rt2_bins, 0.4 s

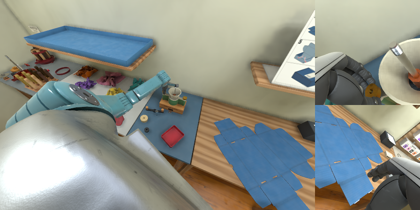R 385 -398 155, 0 0 -100, 100 0 0, 96, tips 15 -12 123, 21 106 124, 4 106 125. L 532 461 146, 0 0 -100, -72 -70 0, 22, tips 15 -27 125, 24 -64 126, 7 -63 126. Base. Head 47 50. Camera 82 56 699, 44 47 -77, 73 -68 0

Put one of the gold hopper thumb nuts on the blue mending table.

0 128 128 128 128 128 128 0 128 128 128 128 128 128 128 128 128 128 128 133 128 128 128 238 129 125 127 128 130 128 128 130 127 128 128 128 128 128
